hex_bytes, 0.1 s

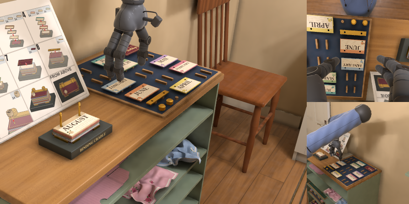R -34 447 1065, -1 100 -1, -52 -1 -85, 105, tips 0 -64 177, 15 63 178, -15 63 178. Camera 1346, 3 46 89, 100 -7 0

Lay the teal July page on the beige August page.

7B16EB8178008008004EF800800800800800800800800800
